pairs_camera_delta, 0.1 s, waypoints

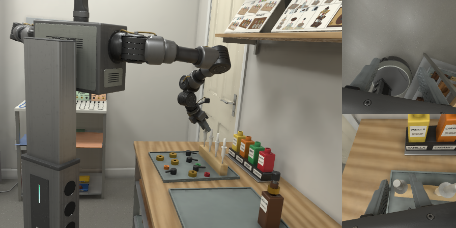R 184 75 1698, 51 71 49, 50 22 -84, 36. L -650 -123 1960, -7 97 23, 96 0 29, 68. Base. Camera 598, 7 -97 -22

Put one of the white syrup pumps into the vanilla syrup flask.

R: position x=+0 y=+0 z=+0 rotation rx=+0.7 ry=-0.5 rz=+0.2 grip=-36 | L: position x=+0 y=+0 z=+0 rotation rx=+0.0 ry=-0.1 rz=-0.1 | base forward=+0 left=+0 turn_left=+0.0
